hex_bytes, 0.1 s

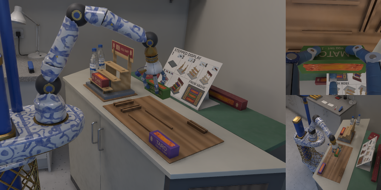R 91 488 1251, 18 97 18, -11 -16 98, 63, tips 0 -39 147, 34 19 147, -35 20 148. Base. Camera 675, 2 39 92, 100 -6 0

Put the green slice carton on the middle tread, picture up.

8929037A37F07FF7FBA9A800800800800800800800800800800800800
